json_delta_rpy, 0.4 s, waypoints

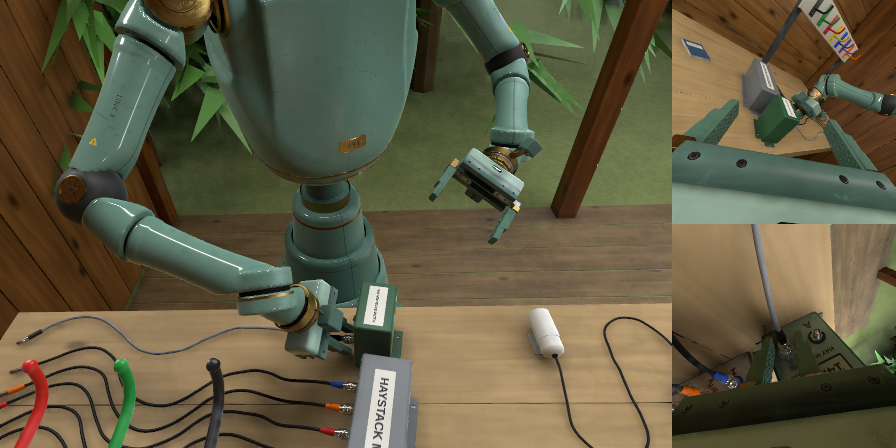R 418 -177 47, 9 52 -85, -74 61 30, 26. L 395 74 193, 45 -89 -12, -79 -45 41, 110. Base. Camera 792 -362 694, -66 32 -68, 48 88 -5

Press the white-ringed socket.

{"right": {"position": {"x": -2.6, "y": 2.7, "z": -0.1}, "rotation": {"roll": -28.4, "pitch": -30.5, "yaw": 8.7}}, "left": {"position": {"x": 0.0, "y": 0.1, "z": -0.1}}}
